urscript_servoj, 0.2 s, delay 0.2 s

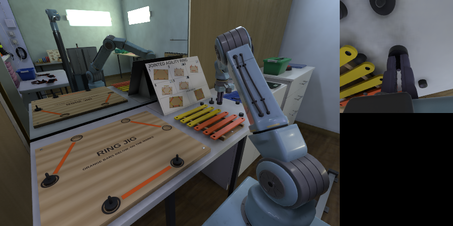R joints 19 41 -33 82 3 75 -58, 511 -361 52, 1 0 -100, -33 -94 -1, 6. Torso joints 412. Base. Camera 25 400 399, 70 -56 -44, -63 -77 -3
servoj([0.3319, 0.7195, -0.5836, 1.4369, 0.0588, 1.3079, -1.0163])
rq_move(233)
set_torso([0.412])
set_base([0.000, 0.000, 0.0000])

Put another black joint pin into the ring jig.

servoj([0.1657, 0.6031, -0.6392, 1.5501, 0.0247, 1.3163, -0.9234])
rq_move(254)
